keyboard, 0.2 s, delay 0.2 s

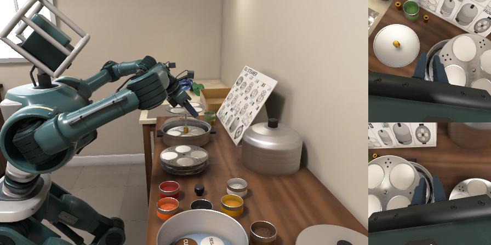R 31 342 1064, 58 79 19, 32 0 -95, 16. L -33 341 1256, 58 79 21, 33 1 -94, 15. Base. Camera 1315, -1 34 94, 100 2 0

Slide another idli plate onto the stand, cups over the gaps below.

R> f6 L> d1 f7 w1
